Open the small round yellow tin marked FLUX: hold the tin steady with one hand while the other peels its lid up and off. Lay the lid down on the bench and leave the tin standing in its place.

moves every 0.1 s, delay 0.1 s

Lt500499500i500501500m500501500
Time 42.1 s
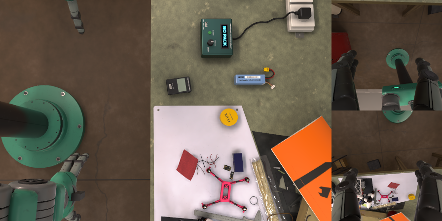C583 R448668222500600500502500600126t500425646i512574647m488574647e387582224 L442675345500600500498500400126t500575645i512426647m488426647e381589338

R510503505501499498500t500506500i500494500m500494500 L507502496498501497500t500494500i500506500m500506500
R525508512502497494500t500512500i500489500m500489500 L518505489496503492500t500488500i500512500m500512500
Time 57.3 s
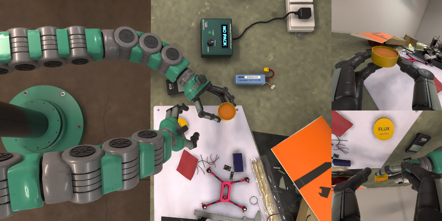C583 R520699265547581535452490587069t500456646i512543647m488541647e429619230 L546711274573503431432485428037t500528645i512462647m488487642e435692321

R539496512504503494500
R541502514505504493500 Lt500482495i500531492
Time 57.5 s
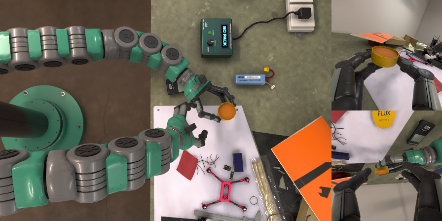C583 R526695266550579537453489587069t500456646i512543647m488541647e432621232 L546711274573503431432485428037t500528645i512462647m488487642e435692320

R542504513505504492500
R537507511504504493500e519526512
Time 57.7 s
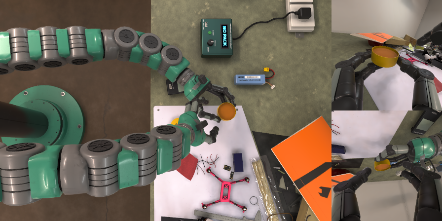C583 R535695269554575538454488588069t500456646i512543647m488541647e437627235 L546711274573503431432485428037t500528645i512462647m488487642e435692320

R530509508503503493500
R519515505502502495500
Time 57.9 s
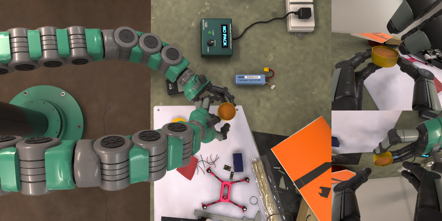C583 R543695272558572539456487589069t500456646i512543647m488541647e441632238 L546711274573503431432485428037t500529645i512462647m488487642e435692320

R510517503502501497500
R504516501
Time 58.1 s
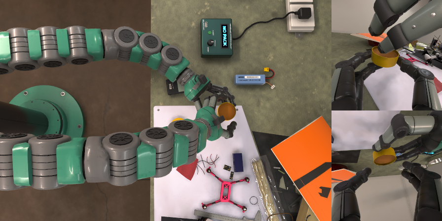C583 R547698273560569539456487589069t500456646i512543647m488541647e444637239 L546711274573503431432485428037t500529645i512462647m488487642e435692321

R502514500
R500510500
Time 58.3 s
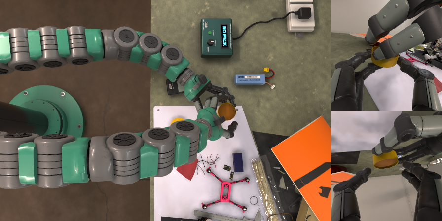C583 R548702273561568540456487589069t500456646i512543647m488541647e445639239 L546711274573503431432485428037t500529645i512462647m488487642e435692320

R500507500
R499504500
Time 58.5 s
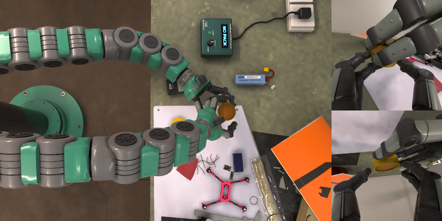C583 R549704273561568540457487589069t500456646i512543647m488541647e445640239 L546711274573503431432485428037t500529645i512462647m488487642e435692321

R500503500
hold
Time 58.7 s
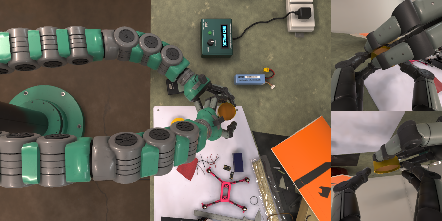C583 R549704273561568540457487589069t500456646i512543647m488541647e445641240 L546711274573503431432485428037t500529645i512462647m488487642e435692321

Rt500503500i500497500m500497500
R499500500t500508500i500492500m500492500
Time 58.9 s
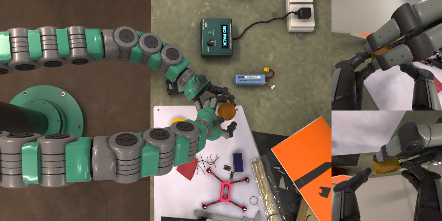C583 R549705273561568540457487589069t500456646i512543647m488541647e445641240 L546711274573503431432485428037t500529645i512462647m488487642e435692321

Rt500512500i500488500m500488500
Rt500508500i500493500m500494500
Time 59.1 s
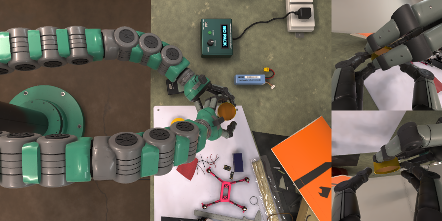C583 R549705273561568540457487589063t500459646i512540647m488539647e445641240 L546711274573503431432485428037t500529645i512462647m488487642e435692321

Rt500509498i500493499m500493499
Rt500519495i500485497m500486497
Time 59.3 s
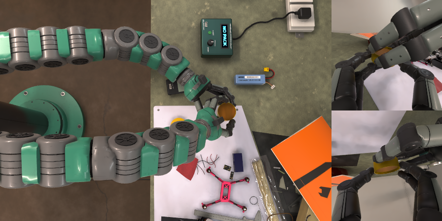C583 R548705273561568540457487589051t500465646i512535647m488532647e445641239 L546711274573503431432485428037t500529645i512462647m488487642e435692321

Rt500530489i500475493m500478493
Rt500529489i500473492m500481494
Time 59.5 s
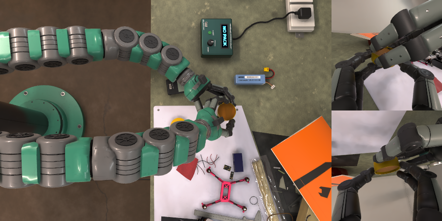C583 R548705273561568540457487589046t500468645i512535647m488528646e445641239 L546711274573503431432485428037t500529645i512462647m488487642e435692321

Rt500528490i500470492m500487496
Rt500522493i500474494m500498500
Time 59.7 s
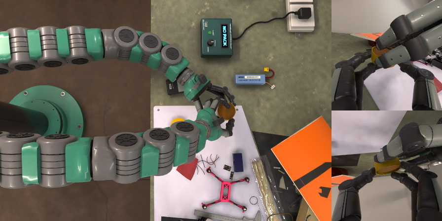C583 R549705273561568540457487589037t500471644i512536647m488513641e445641239 L546711275573503431432485428037t500529645i512462647m488487642e435691321

Rt500518496i500477496m500504503
Rt500513497i500480496m500508503 Lt500483496i500530492
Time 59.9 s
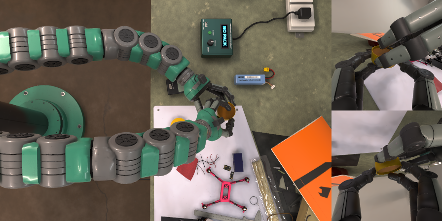C583 R549705273561568540457487589034t500471644i512537647m488509640e445641239 L546711275573503431432485428037t500528645i512462647m488487642e435692321

Rt500510498i500482497m500508503
Rt500508499i500485498m500508503 Lt500487497i500523495
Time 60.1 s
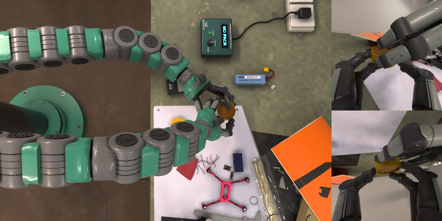C583 R549705273561568540456487589037t500471645i512537647m488513643e445641239 L546711275573503431432485428037t500528645i512462647m488487642e435692321

Rt500507499i500486498m500506502 Lt500496499i500508499
Ri500485497 Lt500500499i500499500
